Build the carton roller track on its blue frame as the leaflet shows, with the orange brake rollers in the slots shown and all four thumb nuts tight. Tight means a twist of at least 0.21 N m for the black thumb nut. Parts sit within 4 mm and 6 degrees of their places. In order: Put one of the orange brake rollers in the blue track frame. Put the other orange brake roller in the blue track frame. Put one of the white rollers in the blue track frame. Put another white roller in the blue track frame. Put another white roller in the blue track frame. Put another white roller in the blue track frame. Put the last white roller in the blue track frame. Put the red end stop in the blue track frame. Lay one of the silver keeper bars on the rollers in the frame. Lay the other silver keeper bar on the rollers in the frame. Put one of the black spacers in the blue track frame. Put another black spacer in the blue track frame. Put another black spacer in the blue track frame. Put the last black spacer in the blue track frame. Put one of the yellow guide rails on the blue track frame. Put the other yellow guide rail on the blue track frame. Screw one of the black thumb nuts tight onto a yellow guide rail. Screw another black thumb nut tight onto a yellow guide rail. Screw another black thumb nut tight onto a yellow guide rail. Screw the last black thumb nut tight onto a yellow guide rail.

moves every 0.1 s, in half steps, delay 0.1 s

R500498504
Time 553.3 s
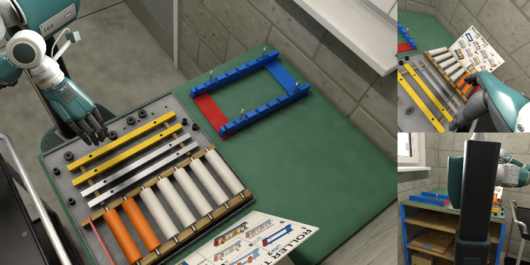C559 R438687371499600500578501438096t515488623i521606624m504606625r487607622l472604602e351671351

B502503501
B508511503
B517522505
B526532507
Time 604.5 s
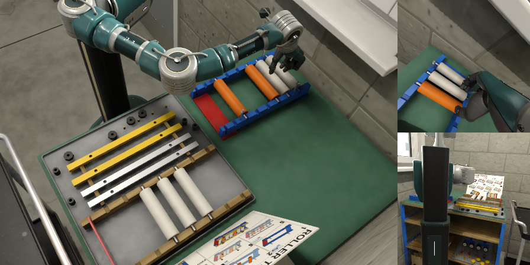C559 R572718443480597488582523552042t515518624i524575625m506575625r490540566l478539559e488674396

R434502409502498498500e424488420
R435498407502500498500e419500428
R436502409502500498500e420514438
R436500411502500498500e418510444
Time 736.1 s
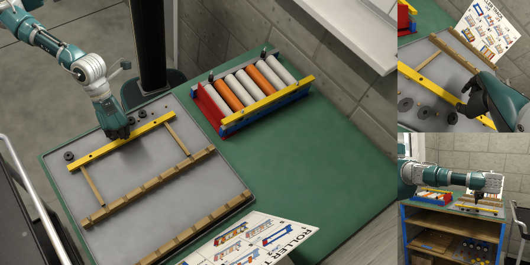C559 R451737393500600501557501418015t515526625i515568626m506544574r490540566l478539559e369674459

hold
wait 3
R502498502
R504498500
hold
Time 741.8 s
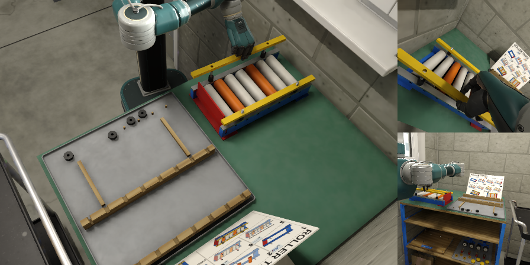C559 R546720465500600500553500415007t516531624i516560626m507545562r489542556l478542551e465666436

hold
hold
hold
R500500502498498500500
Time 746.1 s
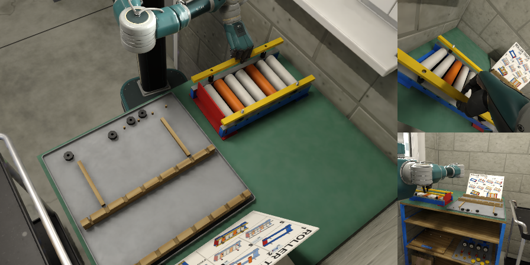C559 R546724465500600499554499416007t516531624i516560626m507545562r489542556l478542551e465669436

R500508502
R500518502
R500522502t501517495
R502518502t500513496i502487495
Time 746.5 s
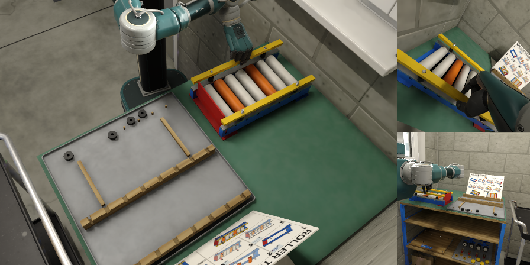C559 R546728465500600499554499416007t516531624i516560626m507545562r489542556l478542551e465671436

R502510502t500504499i500496499
R500504502500502500500t500499500i500501500
Ri500501500
R500498502500498502500t500498500i500502500
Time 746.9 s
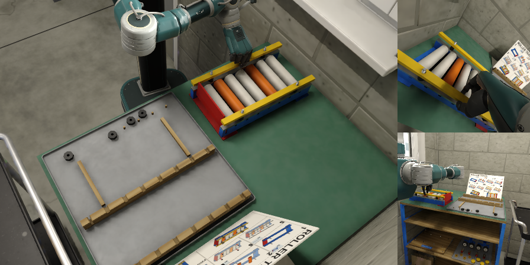C559 R546729465500600499553499415010t516529624i516562626m507545562r489542556l478542551e466672436

Rt501498500i500502500
Rt501494500i500507500m500500502r500499501l500499501
R500500502t500496500i500506500m500497504r501497503l500500503
Rt499499500m500498507r500498506l500499504
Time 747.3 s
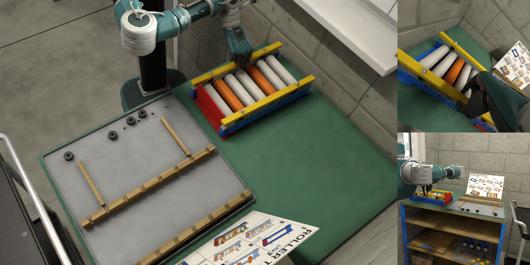C559 R546729465499600499554499416017t516524624i516568626m507545564r490541557l478541552e466672436

R500498502t499501500i500501500m500500506r500499505l501498506
R500484504m500500506
R500464504m500500502r500500502l500500502e498472500
R500444504m500500502r500500502l500500502
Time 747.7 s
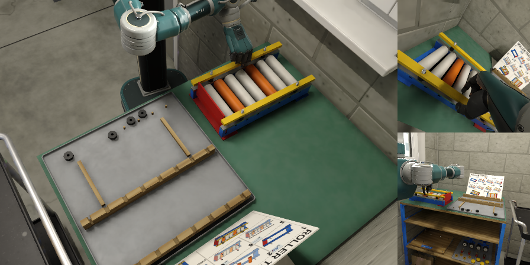C559 R546724465499600499554499416016t515525624i516569626m507543571r490540563l478540558e466669436

R500434502m500500502r500500502
R500442502r500500502
R500458502m500500502r500500502
R502478502l501499501
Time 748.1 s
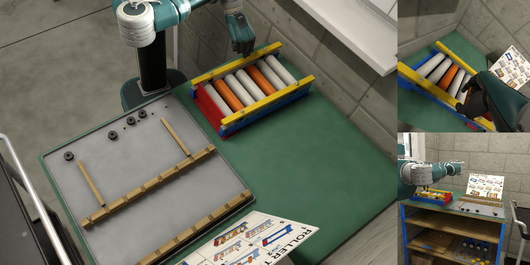C559 R546713465500600499554499416016t515525624i516569626m507543573r490540565l478540559e465663436

hold
Rl501500500
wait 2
R498500504 B501500501
R494500506 B503501502
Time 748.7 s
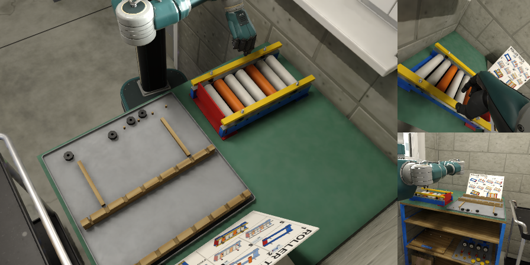C559 R546713465499600499554499416016t515525624i516569626m507543574r490540566l479539560e465662436

R489500507498502500500 B505502503
R485500507 B507502504
R483500509500502500500 B509502506
R479500511 B511503507
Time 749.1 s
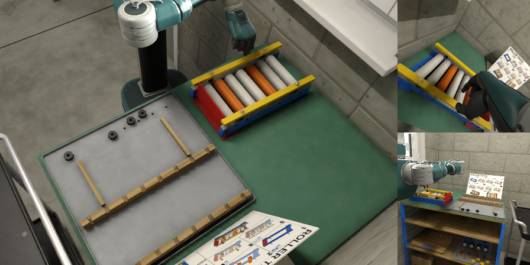C559 R545713465500600498554499416016t515525624i516569626m507543574r490540566l479539560e467662434

R475500512500504500500 B512504507
R475500514 B513504508
R473500516500504500500 B514504509
R471500516500504500500 B515504510
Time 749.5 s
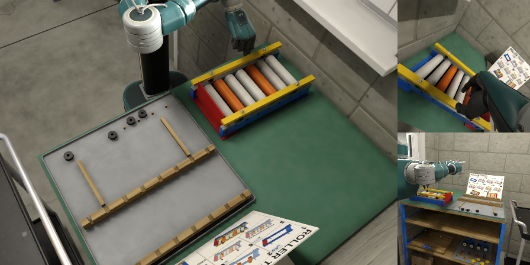C559 R545713465500600498554498416016t515525624i516569626m507543574r490540566l479539560e472663429

R469500514500504500500 B515505510
R469500514500504502500 B515505510
R469500516500504502500 B515505510
R469500518500504500500e494496498 B516504510
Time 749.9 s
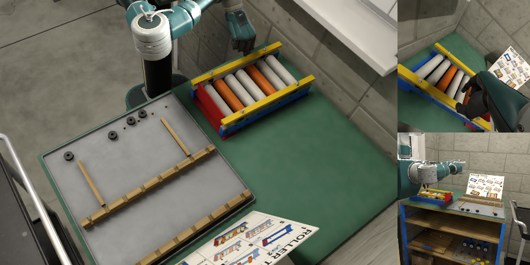C559 R545713465500600498554499416016t515525624i516569626m507543574r490540566l479539560e478663423

R471500516500504500500e494492498 B515504509
R473500514 B514504508
R475500514500504502500 B513504508
R477498512 B512503508
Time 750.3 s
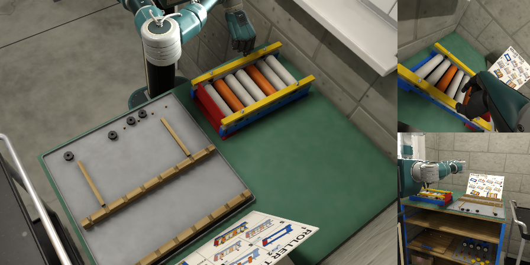C559 R545713464500600499554499416016t515525624i516569626m507543574r490540566l479539560e484662418

R481500511 B510503507
R483500509500502500500 B508503505
R487500509 B506502504
R491500507 B504501503
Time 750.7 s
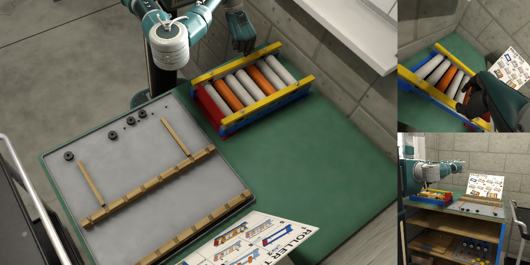C559 R546713464500600499554499416016t515525624i516569626m507543574r490540566l479539560e489662416

B503500502
hold
hold
hold
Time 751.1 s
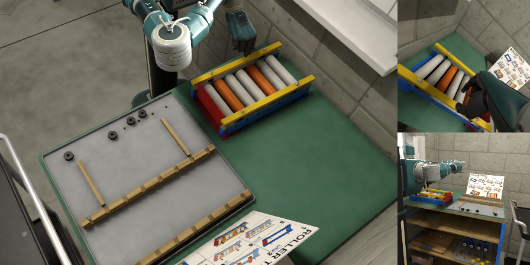C559 R546713464500600499555499416016t515525624i516569626m507543574r490540566l479539560e489662415

hold
R494500496500492500500t500497500i500502499e477482492
R485502489500480500500e451468484
R473502482500470500500e427476479
R470502476500466500500
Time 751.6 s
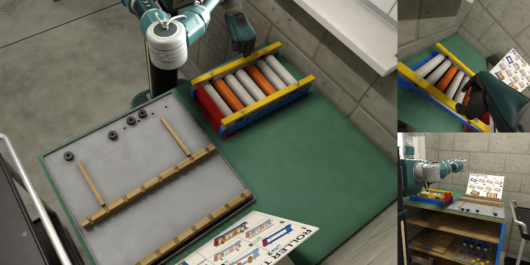C559 R544713462500600499562499422019t515523624i516570625m507543574r490540566l479539560e481658412

R468502474500462500500
R468502474500462500500e393528476
R468502476500462500500e391530484
R468502474500462500500e388526494
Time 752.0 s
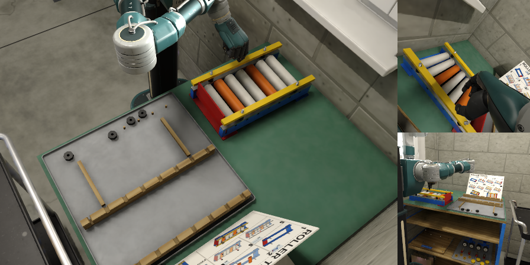C559 R536714455500600499583499444020t515522624i516571625m507543574r490540566l479539560e459662408

R470502474500462502500e390518500
R470502474500462500500
R468502476500460500500
R466502475500460500500
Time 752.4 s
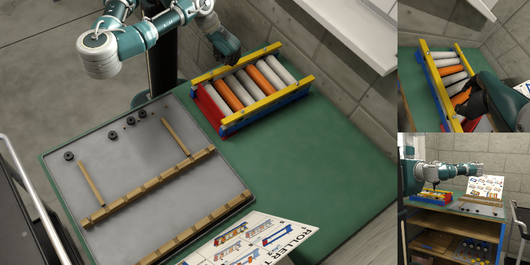C559 R530714450500600499594500466020t515522624i516571625m507543574r490540566l479539560e437665410

R468502476500462500500
R468502476500462500500
R466502475500462500500
R466502477500462500500
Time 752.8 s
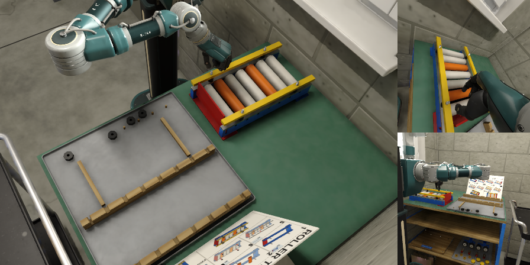C559 R522715444500600499600500494020t515522624i516571625m507543574r490540566l479539560e419668415

R466502477500460500500
R466504477500460500500
R463504479500462500500
R463502479498462500500
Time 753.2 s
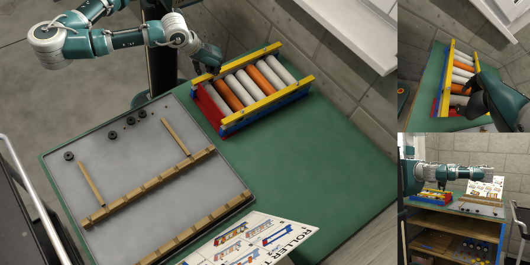C559 R514716439501600500597499522020t515522624i516571625m507543574r490540566l479539560e409670421

R461502479498460502500e472500520
R461502481500460502500
R461502483500460502500
R459502483500460500500
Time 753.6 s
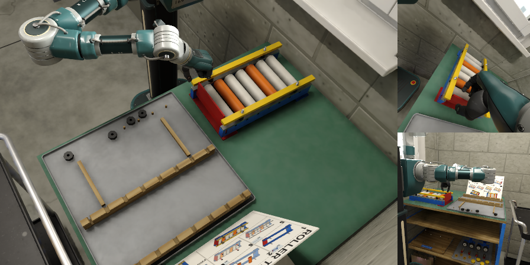C559 R506716435501600500587499549020t515522624i516571625m507543574r490540566l479539560e404670424

R459502483500462500500
R459502483498462502500
R457502485498462502500
R457502487500460502500
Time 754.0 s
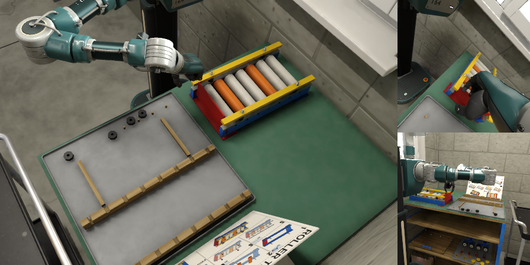C559 R496717430501600499568500574020t515522624i516571625m507543574r490540566l479539560e402672426

R457502487500460502500
R457502487500462502500
R455502487500462500500
R455502489500462500500
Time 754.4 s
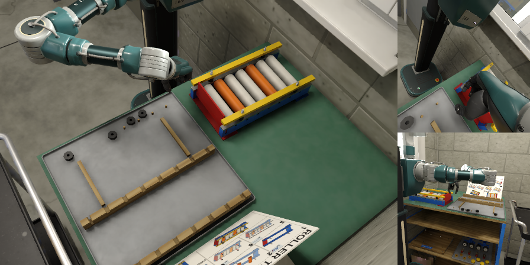C559 R486717427501600500544499590020t515522624i516571625m507543574r490540566l479539560e401672427

R455502487500462502500
R455502487500462502500e496494502
R457504489500462502500e496490502
R457504489498462502500e498494500
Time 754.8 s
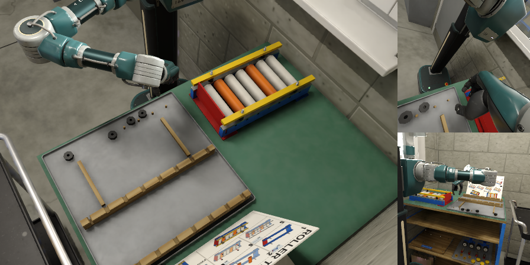C559 R476718424501600501517499599020t515522624i516571625m507543574r490540566l479539560e400671427

R463504489498462502500e500500498
R467506492500462502500e502502496
R471512492500464502500e502502498
R471526492500468502500
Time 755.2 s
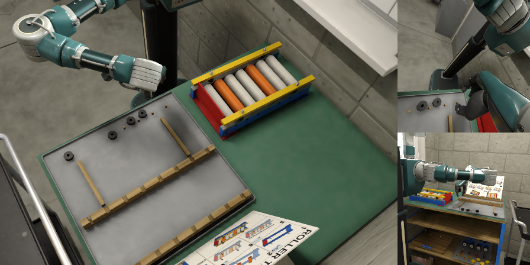C559 R468720421500600501489500599020t515522624i516571625m507543574r490540566l479539560e401671427

R472558494498480502500
R478584494
R488580497500500500500
R496560502
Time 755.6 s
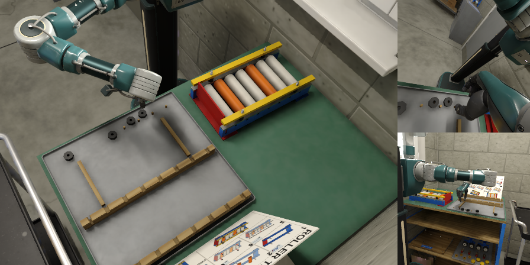C559 R463735420500600501481499598020t515522624i516571625m507543574r490540566l479539560e400675428

R502532504
hold
hold
hold
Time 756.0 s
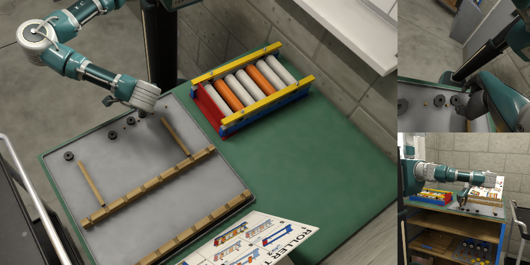C559 R463739420500600500481500598020t515522624i516571625m507543574r490540566l479539560e400676428

hold
hold
R502498502
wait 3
R500516502498500502500
R500532500
R500538500500502502500
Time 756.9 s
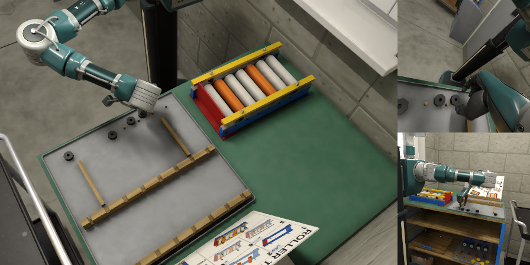C559 R463741420499600500481500598020t515522624i516571625m507543574r490540566l479539560e401677427

R500534502t500504500i500499500
R500522502t500506500i500497500
R502508502
Rt500505500i500497501
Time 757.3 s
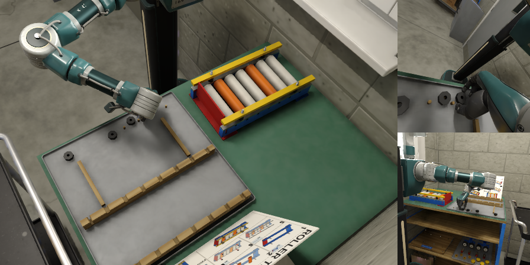C559 R463747420499600500482500598015t515526624i516569625m507543574r490540566l479539560e401678427

Ri500497500
R500498502500502500500t500501500i499500500
Rt500506498i500495498m500500499r500500499l500500499
Rt500511496i501490497m500500497r500500497l500500497
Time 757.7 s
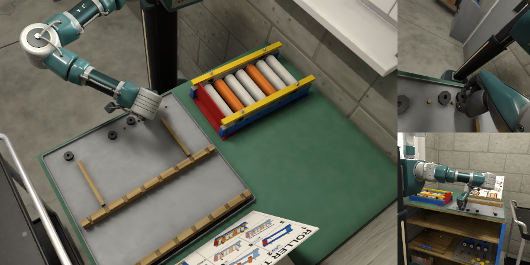C559 R463747420499600500483500598013t515528625i515569625m507543574r490540566l479539559e401678427

Rt501514496i502486497
R502494504i502487497m500500497r500500497
R502472504m500500497r500500497l501501498e496486502
R500444502m500500497l501501498
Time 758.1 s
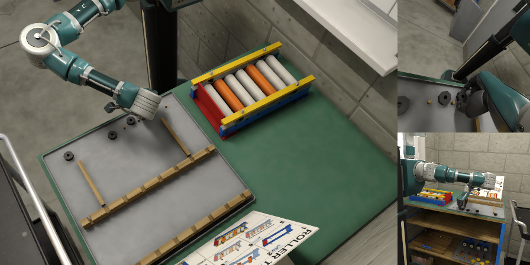C559 R463746420499600500483499598011t515530624i515567625m507543570r490540562l479539557e401677427

R500414502m500500497r500500497l501501498
R504398504m500500497r500501497l500500498
R522396508
R545410511500502502500m500500497r500501497l500500498
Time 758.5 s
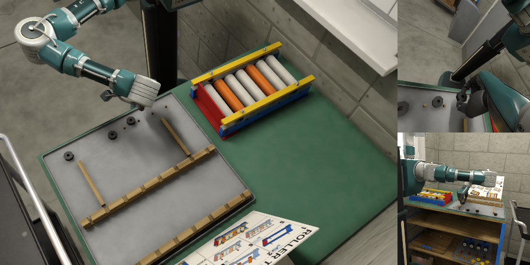C559 R465725420499600500483500599011t515530624i516567625m507544566r490540559l479540554e400673427

R579442516500510502500
R603474520500518500500e563490455
R613494522500520500500m500501498r500501499l500501499
R615498524500518498500
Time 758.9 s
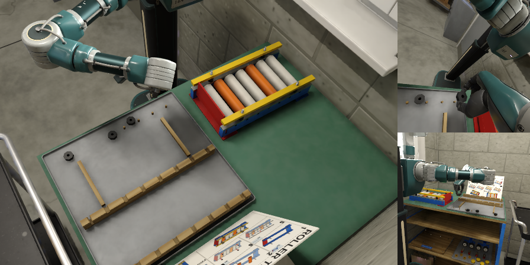C559 R484717423498600500493500600011t515530624i516567625m507544564r490541557l478541552e413671418

R615500524500516498500
R615500522500516498500m500501500r499502499l500501499
R615500522500518498500
R615500522500518498500
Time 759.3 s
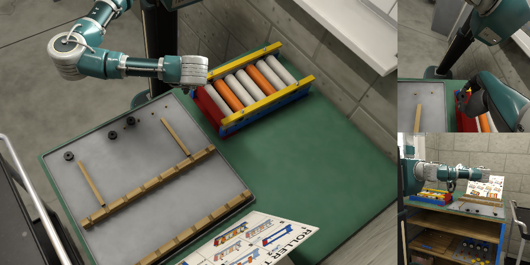C559 R506717427498600500503500600011t515530624i516567625m507545563r490542556l478542551e432672410

R615502522500518498500
R615502522498518498500
R615500522498516498500
R615500522500516498500
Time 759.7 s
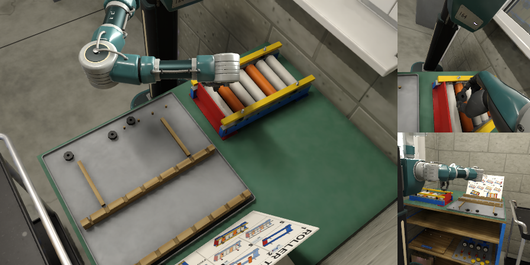C559 R533717431498600500517500599012t515530624i516567625m507545563r490543556l478542551e452674407

R615500522500518498500
R615500522498518498500
R617500523498518496500
R617500523500516496500
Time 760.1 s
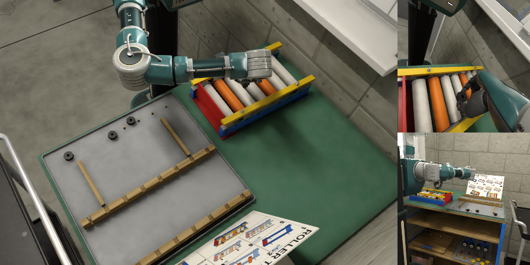C559 R557717435499600500529500596012t515530624i516567625m507545563r490543556l478542551e473675409

R615502522500516498500
R615502522498518498500
R611502522498520498500
R603504520498520498500
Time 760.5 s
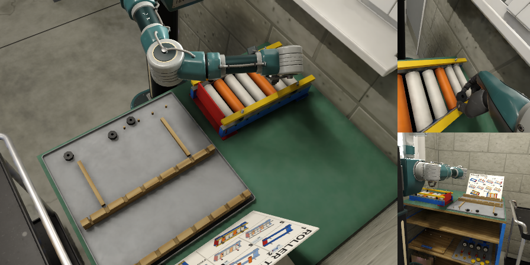C559 R581717439499600501541500591012t515530624i516567625m507545563r490543556l478542551e493675416

R581510516498514498500
R557514512
R530512506
R510504503
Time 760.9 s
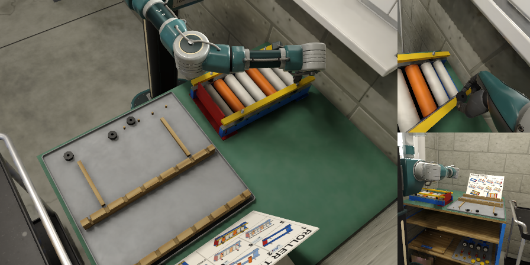C559 R594720441500600500547500588012t515530624i516567625m507545563r489543556l478542551e504676423

hold
hold
hold
hold
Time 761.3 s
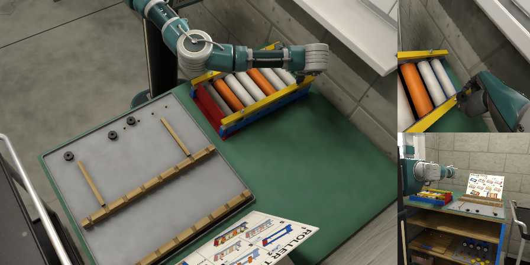C559 R594720441500600500547500588012t515530624i516567625m507545563r490543556l478542551e504676423

R498502502
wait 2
R500498502
hold
R500500502
R500502502502500500500
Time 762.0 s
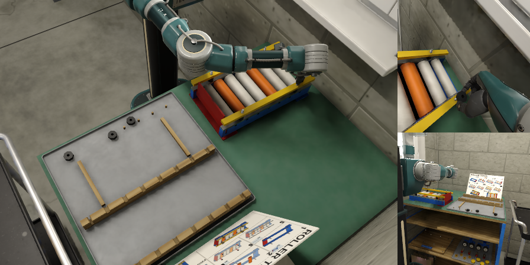C559 R594720441500600500547500588012t515530624i516567625m507545563r490543556l478542551e504676423

R500506502504500502500e504496504
R500508502504500502500e506496504
R500508502e504494502
R500508504
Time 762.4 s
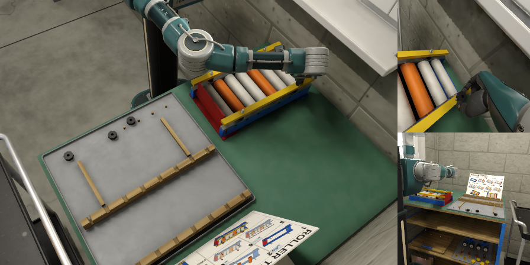C559 R594722441499600502547498588012t515530624i516567625m507545563r490543556l478542551e505675423

R498508502
R498508502
R498508502
R500508502
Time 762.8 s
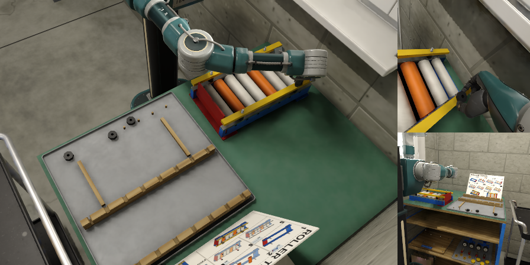C559 R594723441499600502547498588012t515530624i516567625m507545563r490543556l478542551e505676423

R500508502
R500506502
hold
hold
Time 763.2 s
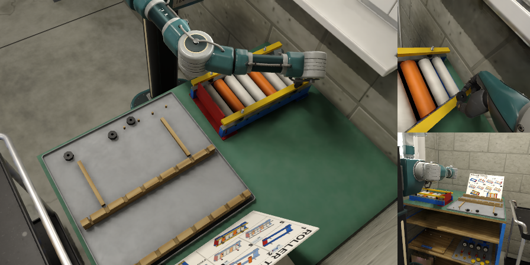C559 R594725441499600502547498588012t515530624i516568625m507545563r489543556l478542551e505676423

R500498504500542500500
R502498506498584502500e437476457
R500498506500594502500e437448459
R502498506500584500500
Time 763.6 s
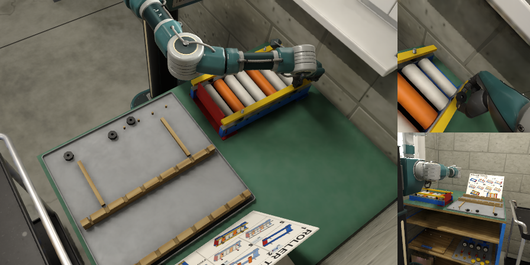C559 R594725441499600501581500559012t515529624i516567625m507545563r489543556l478542551e495671417

R502498506500572500500t502509498i501491498e475436490
R502498504500542500500t501503499i500498499
R502498502t501500500i500501500
R507500488498502502500t501499500i500502500
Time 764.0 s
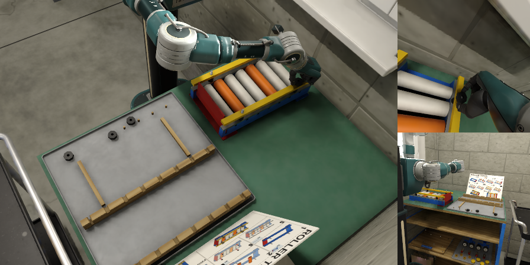C559 R594725441500600501596500529014t514527624i516567625m507545563r489543556l478542551e492662416

R511500481t501499500i500503500
R523500490500496500500t500498500i500503500
R525500512500494500500i500501500
R505500538500492500500e515494509
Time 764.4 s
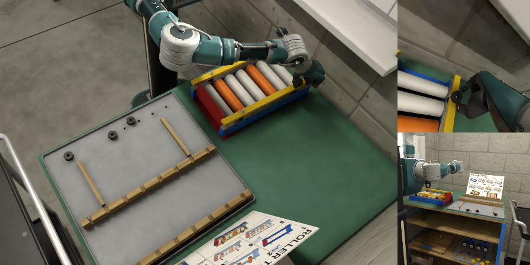C559 R598725439499600501595501531021t514522625i516570625m507545563r489543556l478542551e495664417

R476500550500492500500t501503499i500499500
R453500533500492500500t505506499
R454498501500494500500t507509499
R485500463500494500500t503502500m500499503r500498502l500499502
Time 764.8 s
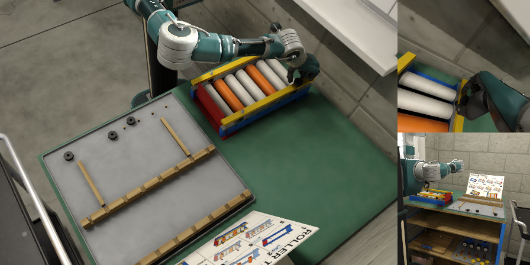C559 R591724444499600500593501536017t515525624i516569625m507545563r489543556l478542551e490662415

R519502455500492500500t500498500i499501500m500499506r500499504
R546502473500494500500r500499503l500499502
R545502509500494502500i499495499m500499504
R513500543500494500500i500499500m500499503r500500502l501498503e521494512
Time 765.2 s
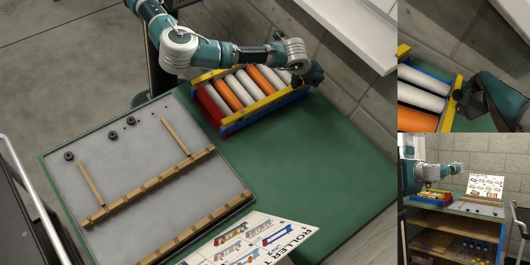C559 R598725440499600501591501542022t513520624i515570625m507544569r490542559l478541553e496667418

R476498550498494500500m499500504l501498503
R452498527500492500500t505505500m499500502l501499503
R454498493500492500500t506507500m500500502r500500502
R487500461500494500500t502502500l501500502
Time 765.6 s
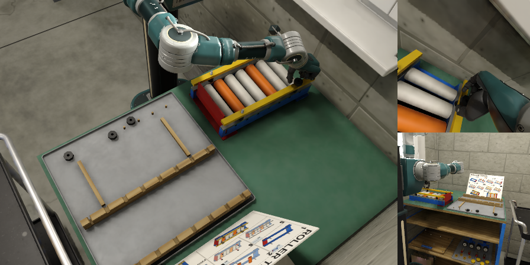C559 R590724443499600501589501546020t516524624i515573626m506543572r490542562l478539556e490665415

R525502458500494500500m500500502r500500502
R550502480500494500500t499499500r500500502l500500502
R545502515500494500500i499494499e546506525
R509498545500492500500i500498500r500500502
